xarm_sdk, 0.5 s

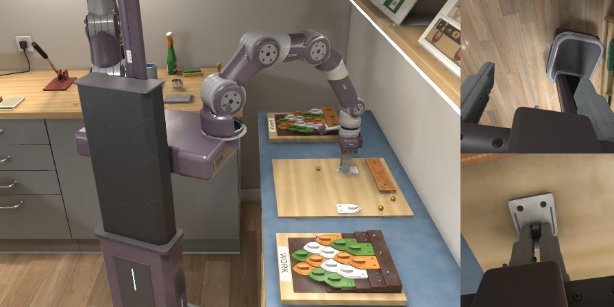R 384 -492 26, 0 1 -100, -93 -36 0, 11. L 365 378 263, 0 0 -100, 0 -100 0, 94. Base. Camera -1066 -697 849, 81 35 -47, 39 -92 -3
right.set_servo_cartesian([384.5, -492.4, 26.3, -180.0, 0.7, -68.6])
right.set_gripper_position(99)
left.set_servo_cartesian([365.1, 377.6, 262.7, 180.0, -0.1, 0.0])
left.set_gripper_position(850)
base.move(0.0, 0.0, 0.0)

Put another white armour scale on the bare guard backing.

right.set_servo_cartesian([370.8, -495.0, 80.5, -180.0, 0.7, -68.6])
right.set_gripper_position(0)
left.set_servo_cartesian([365.2, 377.2, 262.8, 179.9, -0.1, 0.0])
base.move(0.1, 0.0, 0.0)
